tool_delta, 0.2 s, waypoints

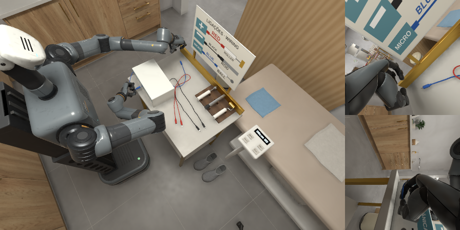R -251 992 620, 65 65 39, -35 -20 92, 0, tips 17 38 108, 24 53 110, 6 44 72, -13 41 64. L 37 885 871, -5 98 20, -84 7 -54, 10, tips 18 -28 107, 26 -65 109, 6 -44 75, -13 -40 67. Base. Camera 1827, 0 92 40, 100 0 0

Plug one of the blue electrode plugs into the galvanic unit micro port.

R492502512499500500500t501508496i499492495m500500494r500500494 L500501500501499500501t499500501i500500500m500500500r500500500 B500500501
